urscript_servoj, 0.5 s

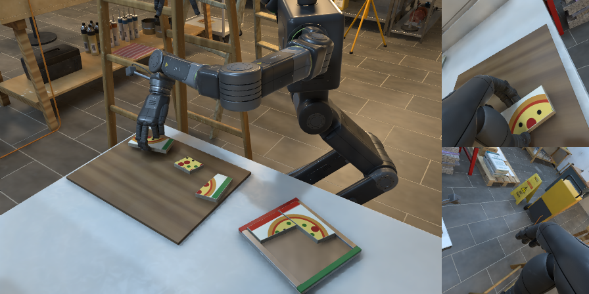R joints 129 7 -79 89 -93 101 -99, 433 64 320, 0 0 -100, 100 0 0, 96, tips 15 -12 123, 21 106 124, 4 106 125, -13 107 122, -28 104 102. L joints 103 53 -103 105 61 -103 123, 501 349 33, 0 0 -100, -29 -96 0, 47, tips 15 -16 124, 24 -78 125, 6 -78 125, -9 -40 58, -21 -40 53. Torso joints 232. Base. Camera 287 1264 654, 1 -82 -57, -100 -1 0
servoj([2.2583, 0.1241, -1.3747, 1.5551, -1.6281, 1.7603, -1.7232]) # right
rq_move(0) # right
set_thumb([0.015, -0.012, 0.123]) # right
set_index([0.021, 0.106, 0.124]) # right
set_middle([0.004, 0.106, 0.125]) # right
set_ring([-0.013, 0.107, 0.122]) # right
set_little([-0.028, 0.104, 0.102]) # right
servoj([1.7911, 0.9225, -1.7895, 1.8282, 1.0720, -1.8033, 2.1407]) # left
rq_move(130) # left
set_thumb([0.015, -0.016, 0.124]) # left
set_index([0.024, -0.078, 0.125]) # left
set_middle([0.006, -0.078, 0.125]) # left
set_ring([-0.009, -0.040, 0.058]) # left
set_little([-0.021, -0.040, 0.053]) # left
set_torso([0.232])
set_base([0.000, 0.000, 0.0000])

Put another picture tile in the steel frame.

servoj([2.2651, 0.1230, -1.3708, 1.5520, -1.6251, 1.7646, -1.7246]) # right
servoj([1.9548, 1.2651, -1.8148, 2.0787, 1.0246, -1.7828, 1.8808]) # left
rq_move(169) # left
set_thumb([0.016, -0.033, 0.122]) # left
set_index([0.023, -0.070, 0.125]) # left
set_middle([0.006, -0.070, 0.124]) # left
set_ring([-0.010, -0.042, 0.057]) # left
set_little([-0.021, -0.042, 0.051]) # left
set_torso([0.230])
set_base([0.000, 0.000, 0.0002])
